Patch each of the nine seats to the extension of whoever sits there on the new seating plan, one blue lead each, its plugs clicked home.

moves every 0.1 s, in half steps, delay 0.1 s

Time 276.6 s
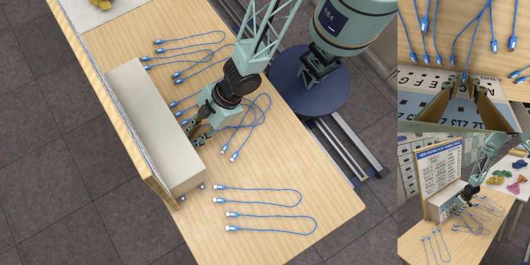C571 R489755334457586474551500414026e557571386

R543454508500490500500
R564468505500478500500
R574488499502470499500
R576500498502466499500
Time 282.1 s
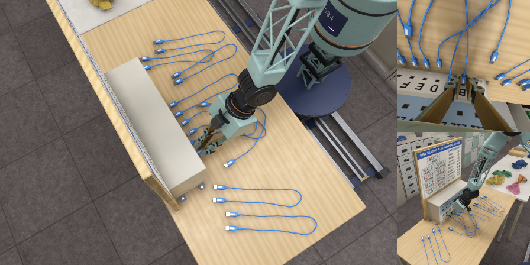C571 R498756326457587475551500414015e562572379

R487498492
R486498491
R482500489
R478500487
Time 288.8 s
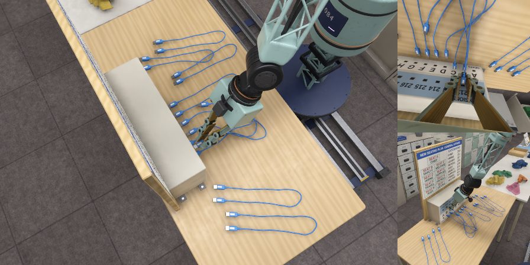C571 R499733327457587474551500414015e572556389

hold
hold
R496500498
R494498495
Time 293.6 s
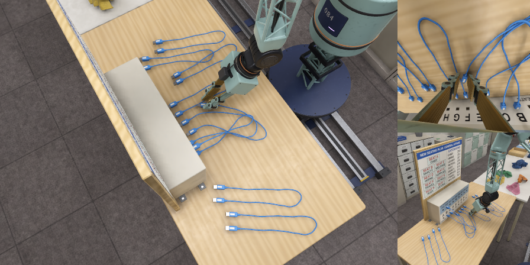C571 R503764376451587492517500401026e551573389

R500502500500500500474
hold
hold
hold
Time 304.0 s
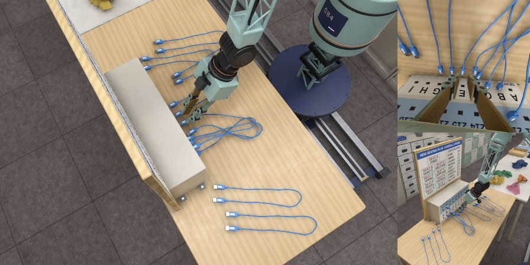C571 R485756359455587477544500410026e548569398

R491520502
R496512498
R499504498
hold
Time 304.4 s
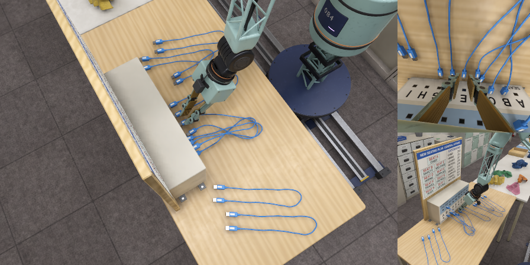C571 R484759359455587478544500410026e547572397

hold
R499514498500502500500
R499526498
R499530498500502500500
R501522502
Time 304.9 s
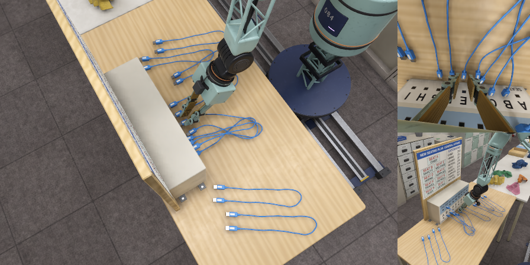C571 R483763359455587479543500410026e545575395

R500514500
R500508500
R500502500
R500500500500500500474
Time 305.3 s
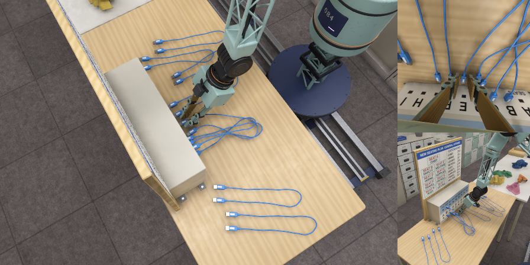C571 R483765359455587479543500410026e544577394

R500502500
hold
hold
hold
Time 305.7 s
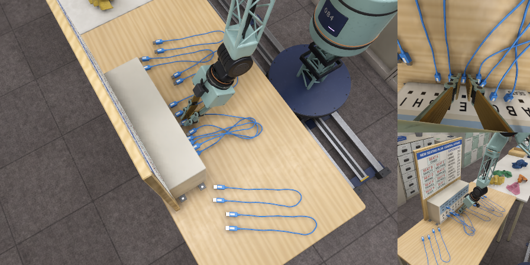C571 R483765359455587479543500410015e544577394

hold
R500500500
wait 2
R500478500500494500500
R499456498500488500500
R498442497500486500500
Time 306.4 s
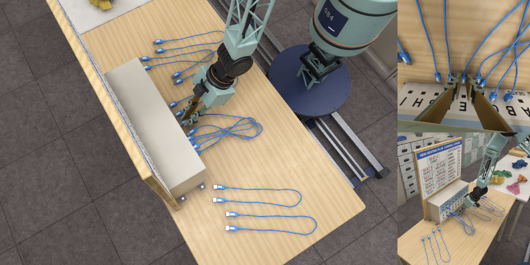C571 R483763359455586478545500411015e545574396

R492452493499488498500
R488476491
R487500490
R488512491
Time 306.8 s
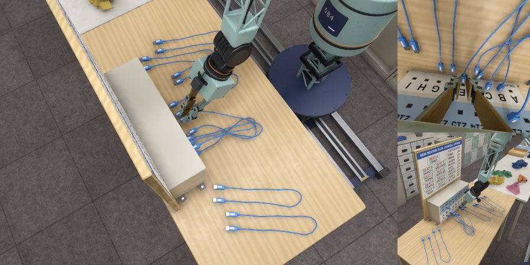C571 R482754357457587474551500414015e547569400

R494506495
hold
R499500498
hold
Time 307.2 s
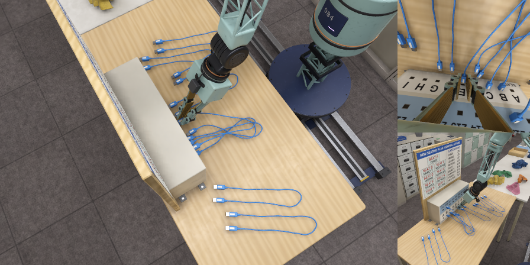C571 R481756356457587474551500414015e546570399

hold
R496500498
R492500496
R490500493
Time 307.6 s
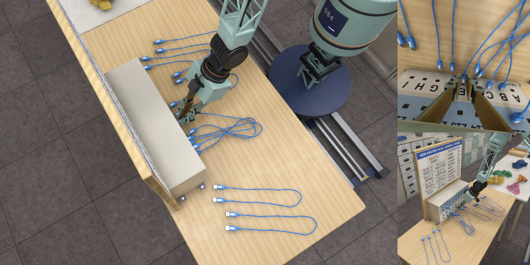C571 R480756356457587474551500414015e546570399

R488500491
R487500492
R482500489
R480500487
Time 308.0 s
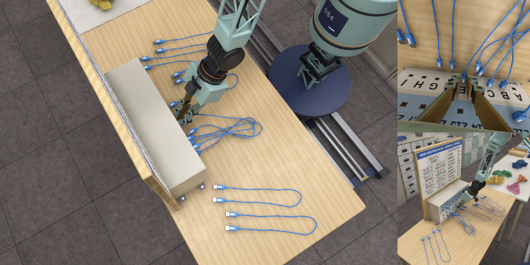C571 R478756355458587475551500414015e545571399

R476500485
hold
hold
hold
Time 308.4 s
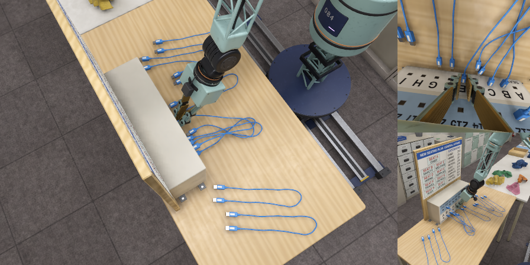C571 R477756354458587475551500414015e545571399

R492500496
R499500498498500504511
R500500500
hold
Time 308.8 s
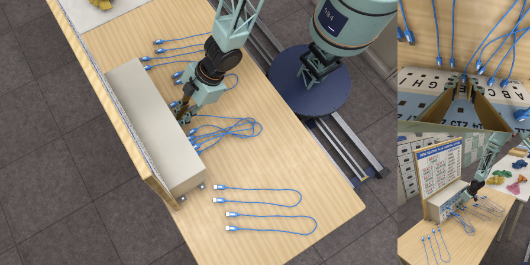C571 R476756354457587474551500414018e545571399

hold
R501496502
R505480506
R509462516
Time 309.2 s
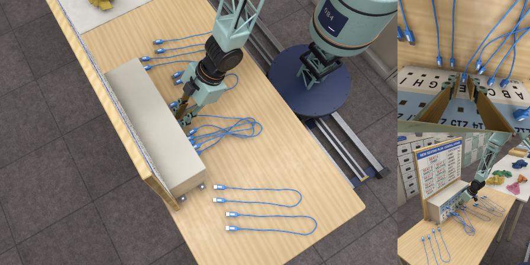C571 R477754354457586474551500414026e546570400

R504462535
R491480554
R478506574502502499500
R474522582
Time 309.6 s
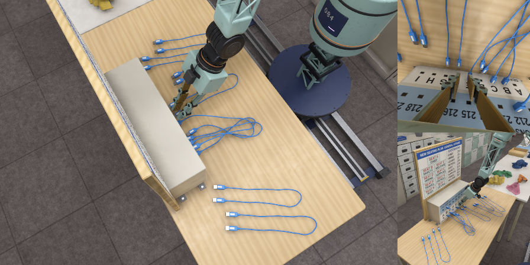C571 R476750365456586475551500414026e545565408

R477532575502504499500
R481534557
R488530531500502500500
R495526516
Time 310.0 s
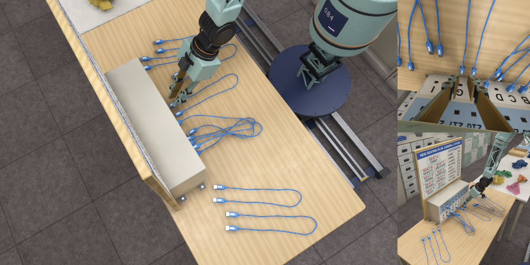C571 R472756377457587475550500413026e537570414

R499518506
R498512501
hold
R500500500
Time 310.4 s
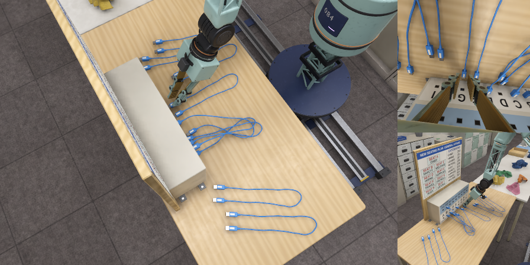C571 R471759378457587475549500413026e535572414

hold
hold
R500514500
R500528500500498500500
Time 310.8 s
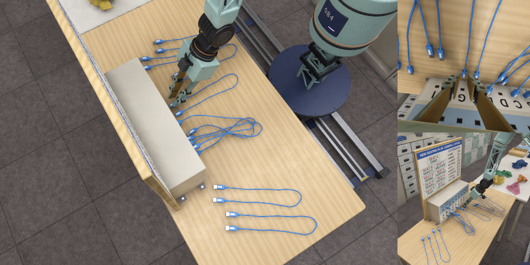C571 R472760378457587475549500413026e535572413

R497532500
R497522500
R500512500
R500508500
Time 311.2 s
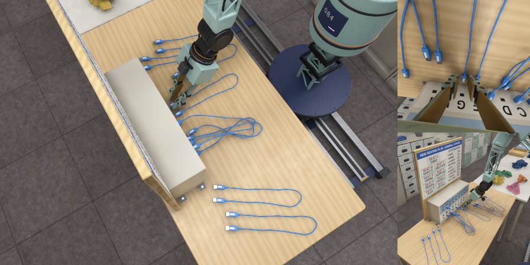C571 R471765378457587475550500413026e532577412

hold
hold
R500500500500500500474
hold
hold
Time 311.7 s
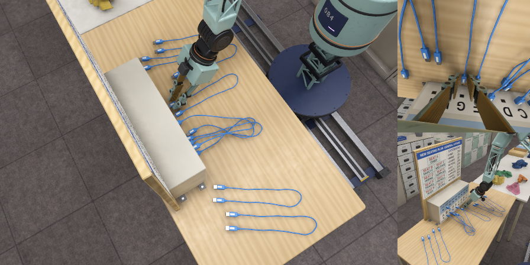C571 R471765378457587475550500413026e532577412

hold
hold
hold
hold
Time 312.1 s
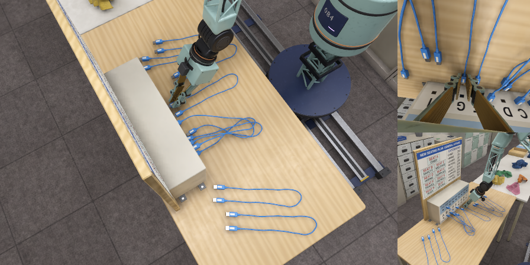C571 R471765378457587475550500413015e532577412

hold
R500476500
R500454500500498500500
R499442498
R494452495502498499500
